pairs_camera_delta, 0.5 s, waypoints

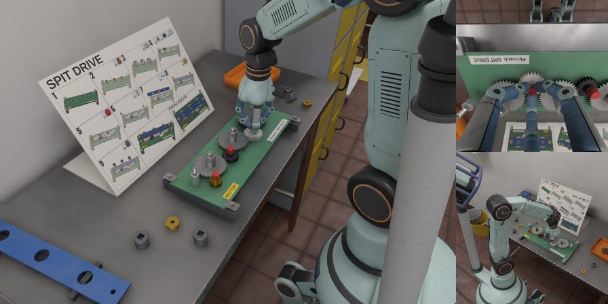R 69 -70 928, -1 75 66, -87 32 -38, 9, tips 0 -12 145, 11 7 145, -12 7 146. Base. Camera 1499, 1 -75 -67

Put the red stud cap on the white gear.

position x=-1 y=+8 z=+7 rotation rx=-0.1 ry=+0.0 rz=+0.0 grip=-1 thumb thumb_x=+0 thumb_y=+19 thumb_z=-11 index index_x=-24 index_y=-15 index_z=-18 middle middle_x=+25 middle_y=-14 middle_z=-18 | base forward=+0 left=+0 turn_left=+0.0
